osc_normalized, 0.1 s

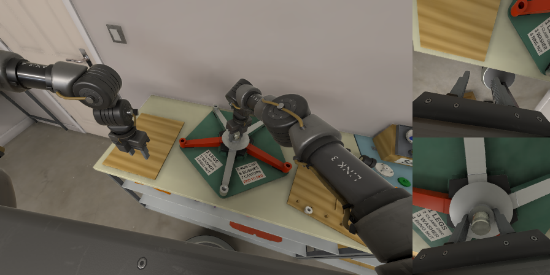R 642 -56 76, 0 0 -100, 61 -80 0, 53. L 400 311 203, 0 0 -100, -12 -99 0, 51. Base. Head 9 52. Camera 125 13 709, 61 10 -79, 16 -99 0

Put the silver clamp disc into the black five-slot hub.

[0.000, 0.000, 0.000, 0.000, 0.000, 0.000, 0.25, 0.000, 0.000, 0.000, 0.000, 0.000, 0.000, 0.08, 0.000, 0.000, 0.000, 0.000, 0.000]
